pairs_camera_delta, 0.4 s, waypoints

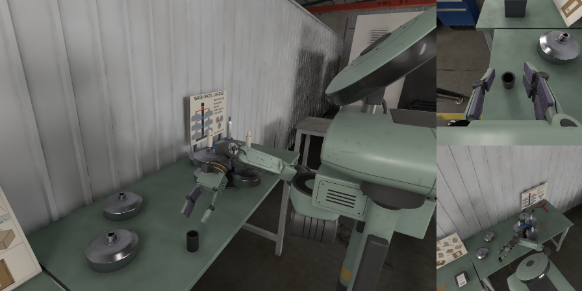R -70 213 750, -42 80 -43, -85 -19 49, 56. Base. Camera 568, 2 -94 -33

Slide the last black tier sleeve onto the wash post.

position x=-10 y=+66 z=+2 rotation rx=+0.1 ry=-0.1 rz=+0.6
